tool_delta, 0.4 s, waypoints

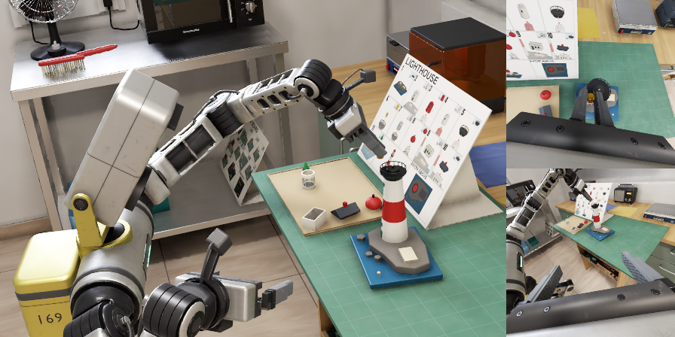R -74 648 893, 39 42 82, 91 -5 -41, 110. L 189 691 1378, 60 80 -1, -2 0 -100, 14. Base. Camera 927, -5 46 89, 99 10 0

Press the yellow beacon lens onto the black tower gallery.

R500500500 L512514514500500500486 B500500500
